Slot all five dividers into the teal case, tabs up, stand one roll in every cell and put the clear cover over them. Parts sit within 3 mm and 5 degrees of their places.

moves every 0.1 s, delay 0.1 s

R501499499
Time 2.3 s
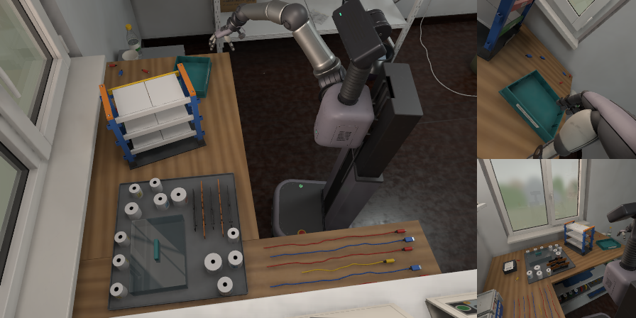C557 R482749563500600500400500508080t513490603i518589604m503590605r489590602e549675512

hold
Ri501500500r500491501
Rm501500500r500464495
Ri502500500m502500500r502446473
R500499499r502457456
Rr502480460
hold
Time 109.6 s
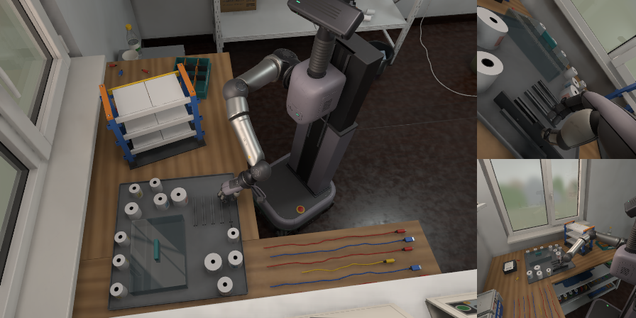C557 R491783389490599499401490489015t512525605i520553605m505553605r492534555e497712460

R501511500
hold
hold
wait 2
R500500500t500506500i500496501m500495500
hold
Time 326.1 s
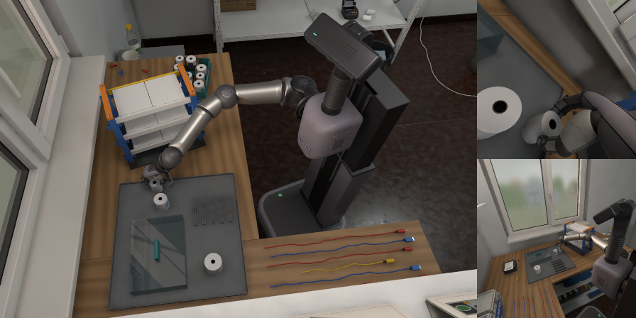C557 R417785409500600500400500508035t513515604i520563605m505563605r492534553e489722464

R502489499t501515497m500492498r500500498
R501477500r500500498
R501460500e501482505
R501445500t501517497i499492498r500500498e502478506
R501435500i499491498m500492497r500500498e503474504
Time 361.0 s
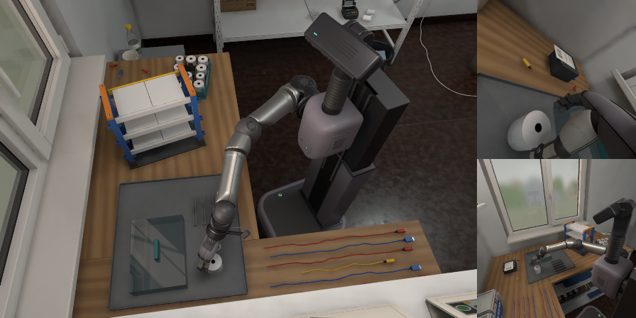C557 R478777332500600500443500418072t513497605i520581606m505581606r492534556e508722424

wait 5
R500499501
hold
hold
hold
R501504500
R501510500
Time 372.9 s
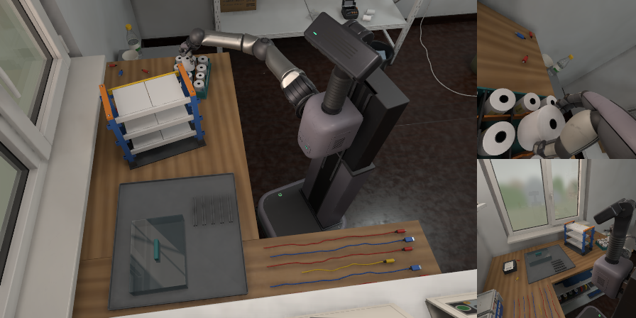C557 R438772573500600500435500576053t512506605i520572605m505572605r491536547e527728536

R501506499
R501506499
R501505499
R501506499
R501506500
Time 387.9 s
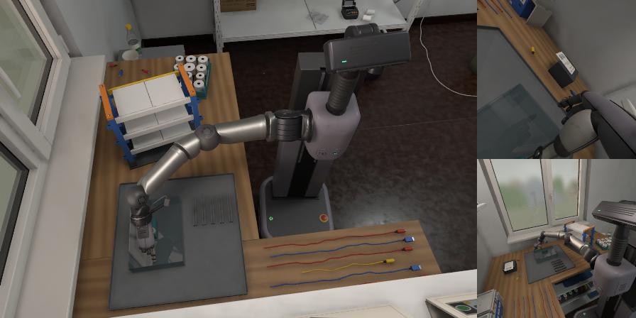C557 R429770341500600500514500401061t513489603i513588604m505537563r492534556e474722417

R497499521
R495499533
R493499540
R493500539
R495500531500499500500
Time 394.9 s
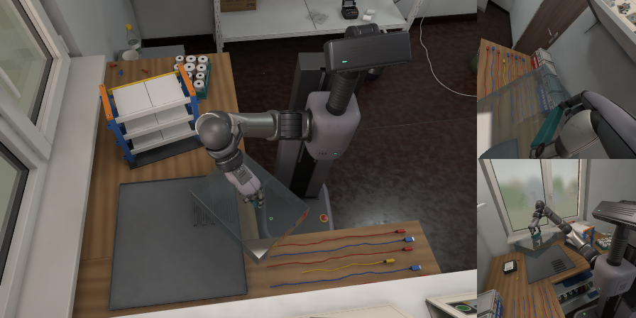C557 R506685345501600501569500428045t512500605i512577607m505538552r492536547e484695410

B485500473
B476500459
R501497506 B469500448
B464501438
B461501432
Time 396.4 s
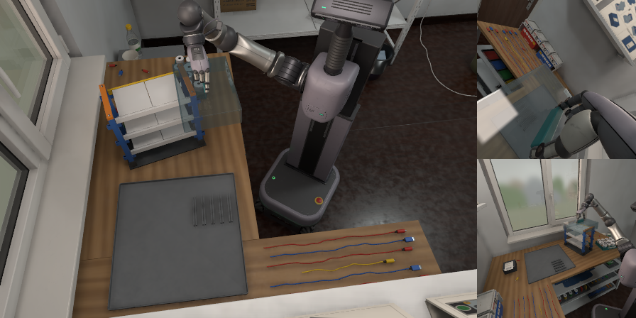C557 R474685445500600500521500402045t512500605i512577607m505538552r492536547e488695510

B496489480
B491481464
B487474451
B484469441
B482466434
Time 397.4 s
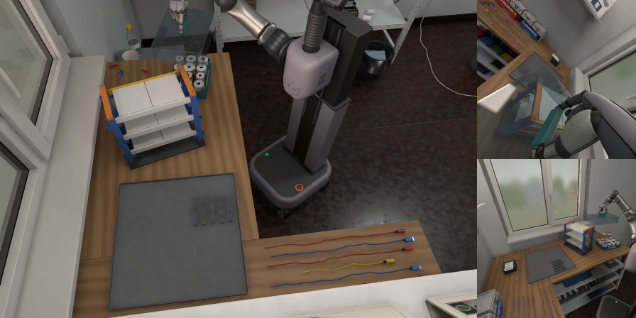C557 R450686523500600500482500402045t512500605i512577607m505538552r492536547e488695575

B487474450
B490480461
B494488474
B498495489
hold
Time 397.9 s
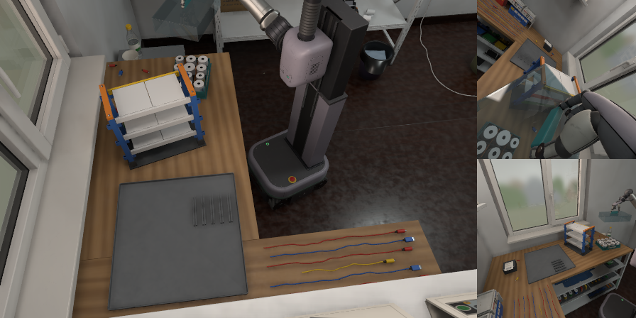C557 R450685556500600500467500406045t512500605i512577607m505538552r492536547e497695604

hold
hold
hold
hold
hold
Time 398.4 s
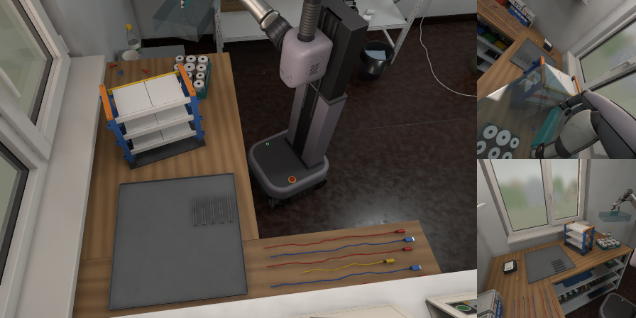C557 R450685555500600500467500405045t512500605i512577607m505538552r492536547e497695605

hold
R500508500500499500500
R498519503500498500500
R496535505500496500500
R494547507500495500500
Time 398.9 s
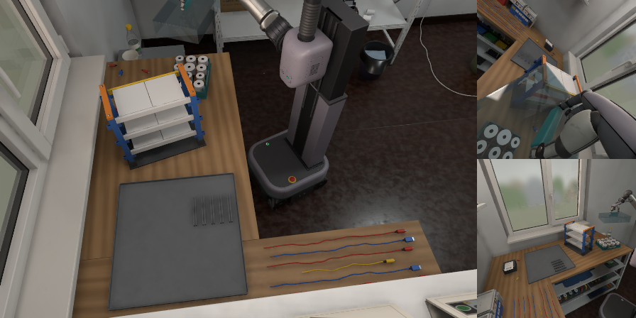C557 R449689555500600500469500405045t512500605i512577607m505538552r492536547e497697606

R493555508500494500500
R493559509500493500500
R493560509500493500500
R493560509500493500500
R492560508500493500500
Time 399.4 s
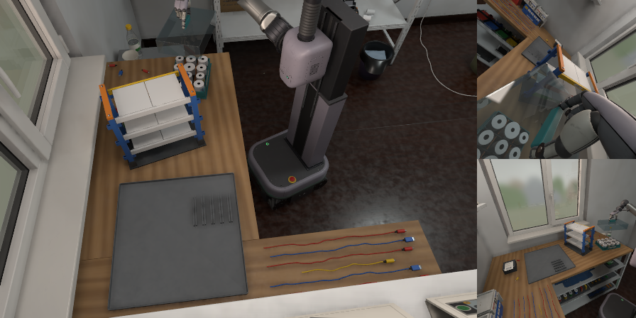C557 R446713559500600500477500403045t512500605i512577607m505538552r492536547e499710614

R492560508500493500500
R492560508500493501500
R493560509500493501500
R493560509500494501500
R493559508500494500500
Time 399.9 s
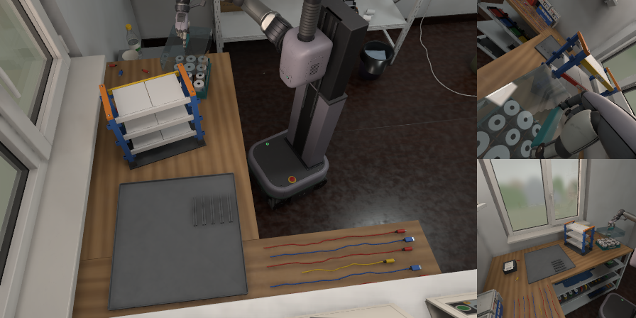C557 R442740563500600500487500401045t512500605i512577607m505538552r492536547e503720619

R494552507500495500500
R496543505500496500500
R498530504
R499519502500498501500
R500509501
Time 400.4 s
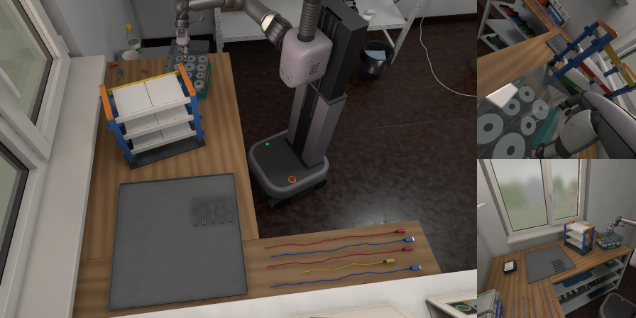C557 R439759566500600500494500400045t512500605i512577607m505538552r492536547e504724621

hold
hold
hold
R502500498501501500500
R503502497
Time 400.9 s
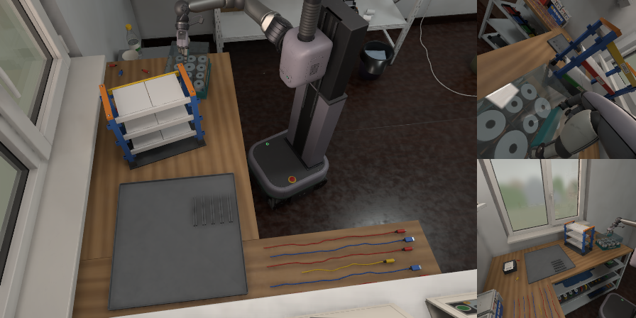C557 R439761566499600500494499400045t512500605i512577607m505538552r492536547e504724621

R503505498
R503508498
R502511499
R501512499
R501509500
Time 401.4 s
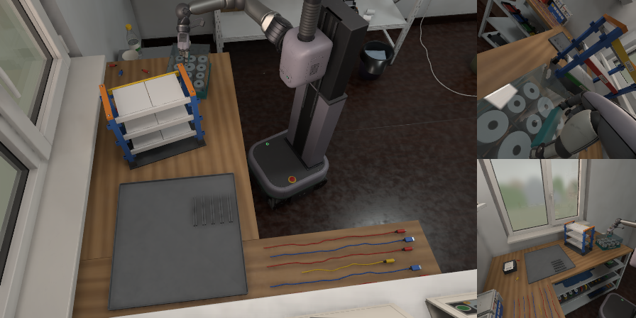C557 R440765566500600500494500400045t512500605i512577607m505538552r492536547e505725621

hold
hold
hold
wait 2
R500499499500500501500
hold
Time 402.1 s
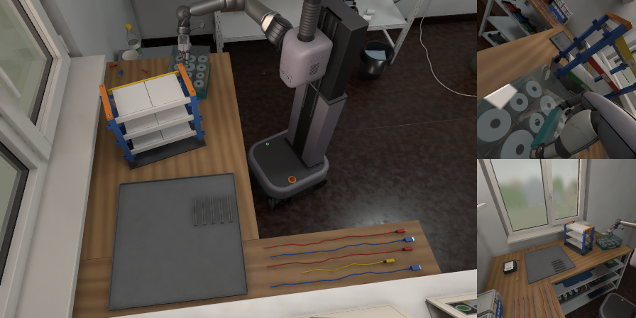C557 R440767566499600500494500400045t512500605i512577607m505538552r492536547e505725621

R501501499
R501502499
R501504499
R501505499
R501505499
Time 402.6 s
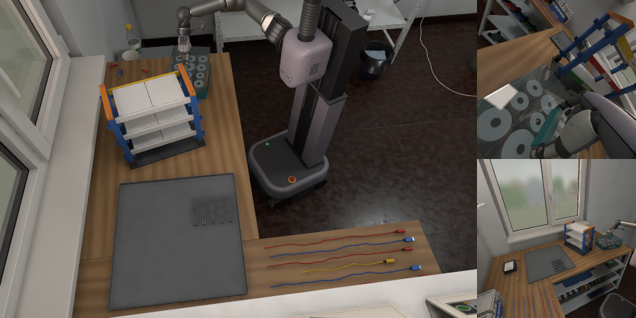C557 R440768566499600500494500400045t512500605i512577607m505538552r492536547e505725622

R501505500
R501505500
R501506500
R501506499
R501506499
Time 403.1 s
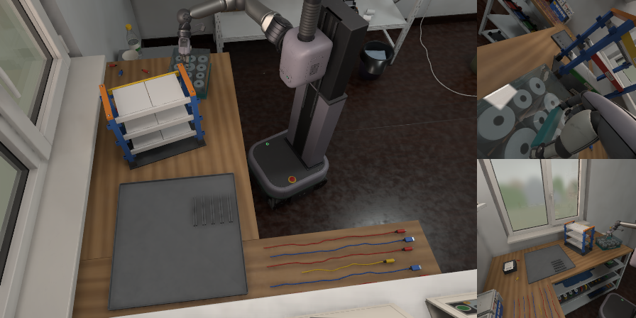C557 R440771566499600500494500400045t512500605i512577607m505538552r492536547e505726622

R501505499
R501505499
R500506499
R500506499
R501506499
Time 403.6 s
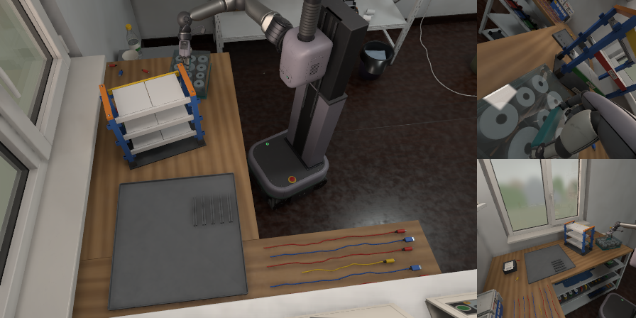C557 R440775566499600500494500400045t512500605i512577607m505538552r492536547e505726622

R501505499
R501505499
R501505499
R501506499
R501506499
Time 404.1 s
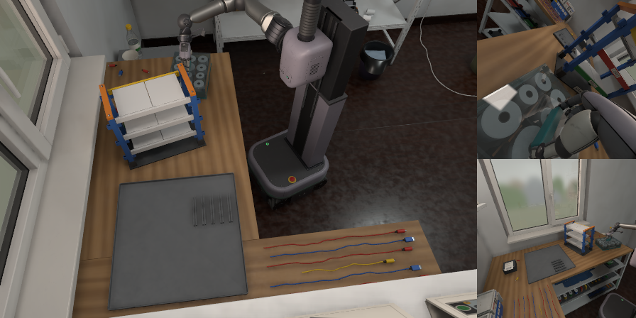C557 R440778566499600500494500400045t512500605i512577607m505538552r492536547e505726621

R501504499
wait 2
R500500500t502525499i501480500
Rt501511501i501491501
Rt500499500i500500501
Rt500498500i500501500
Rt500497500i500502500
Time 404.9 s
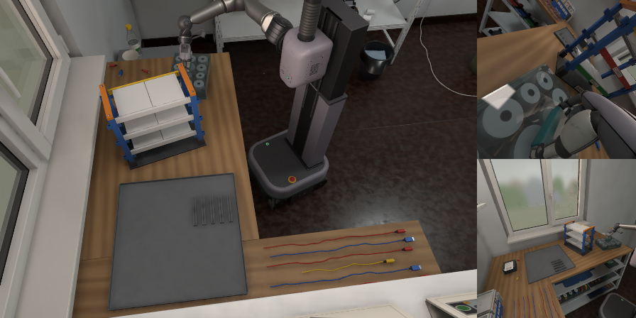C557 R440779566499600500494500400048t513498605i513580606m505538552r492536547e505726621

Rt500497500i500502500
R501499499t500493499i500505499m500499503r500499503
Ri500506498m500499506r500498505
Ri500507498m500499507r500498507
R501498499i500504499m500500505
R501491499i500503499m500500504r500500504
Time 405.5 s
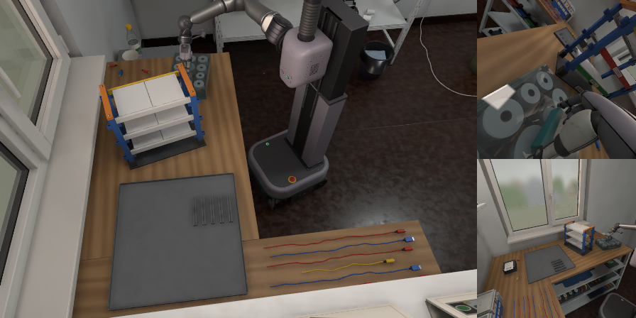C557 R440779566499600500494500400059t512490603i513587604m505536559r492534552e505726621

R500483499
R500470499m500500502
R501461499
R501457499
R501458500
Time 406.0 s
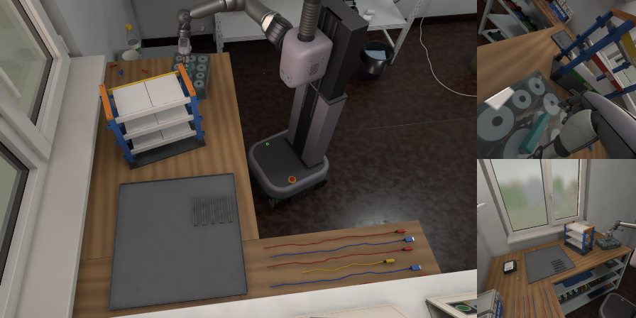C557 R440769566499600500494500400060t512490603i512589604m505536562r492534555e505726621

R500464500
R500473499
R501483499
hold
hold
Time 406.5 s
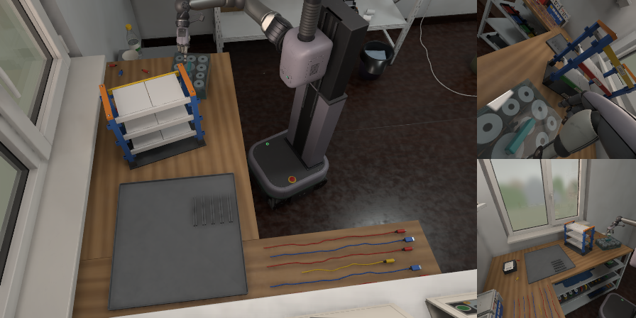C557 R440757566499600500494500400060t512490603i512589604m505536562r492534555e504724621

hold
hold
R500499499
hold
hold
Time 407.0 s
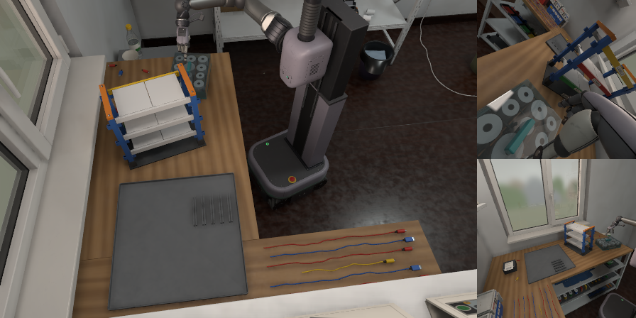C557 R440756566499600500494500400060t512490603i512589604m505536562r492534555e504724621

hold
hold
hold
hold
hold
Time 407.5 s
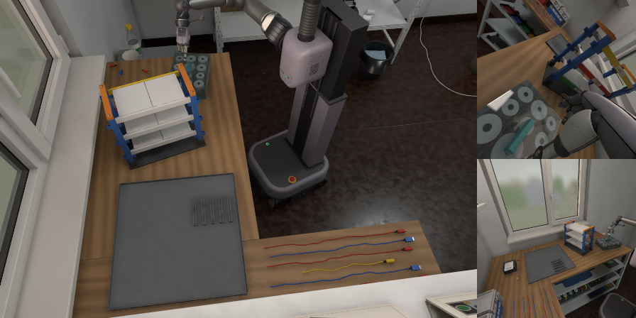C557 R440756566499600500494500400060t512490603i512589604m505536562r492534555e504724621

done
